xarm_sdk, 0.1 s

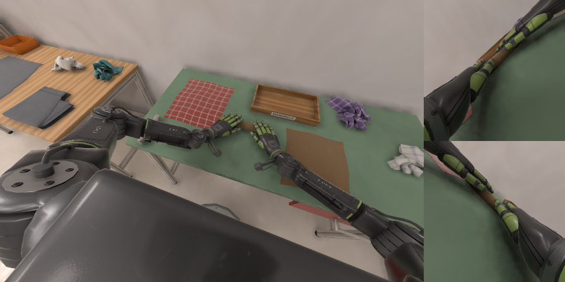R 512 -68 818, 42 24 -88, 76 44 48, 30, tips 56 104 75, 26 144 96, 5 153 102, -18 145 98, -40 123 85. L 513 86 819, 41 -23 -88, -76 44 -48, 30, tips 55 -104 74, 27 -144 96, 4 -153 102, -18 -145 98, -40 -123 85. Base. Head 20 58. Camera 86 24 1428, 50 18 -85, 34 -94 0
right.set_servo_cartesian([512.3, -68.5, 817.9, 151.3, 0.0, 120.1])
right.set_gripper_position(263)
right.move_thumb(55.5, 103.8, 74.7)
right.move_index(26.5, 143.5, 96.5)
right.move_middle(4.5, 153.4, 102.2)
right.move_ring(-17.9, 145.1, 97.5)
right.move_little(-39.7, 122.9, 85.4)
left.set_servo_cartesian([513.0, 86.0, 819.0, -151.6, 0.1, -119.7])
left.set_gripper_position(262)
left.move_thumb(55.4, -103.8, 74.4)
left.move_index(27.1, -143.9, 96.2)
left.move_middle(4.3, -152.9, 101.9)
left.move_ring(-17.9, -144.9, 97.5)
left.move_little(-39.7, -123.1, 85.2)
base.move(0.0, 0.0, 0.0)
head.move(19.9, 58.0)

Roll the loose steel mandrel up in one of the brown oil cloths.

right.set_servo_cartesian([512.0, -69.0, 814.6, 152.0, 0.1, 120.1])
right.set_gripper_position(241)
right.move_thumb(55.2, 103.9, 74.8)
right.move_index(26.6, 138.5, 101.6)
right.move_middle(4.6, 153.4, 102.2)
right.move_ring(-17.8, 145.0, 97.6)
right.move_little(-39.7, 123.3, 85.0)
left.set_servo_cartesian([512.8, 86.3, 816.1, -152.3, 0.2, -119.6])
left.set_gripper_position(243)
left.move_thumb(55.8, -103.8, 74.8)
left.move_index(26.0, -139.0, 102.1)
left.move_middle(4.3, -152.8, 102.0)
left.move_ring(-17.9, -144.8, 97.6)
left.move_little(-39.5, -122.7, 85.8)
base.move(-0.2, -0.2, 0.0)
head.move(19.8, 58.0)
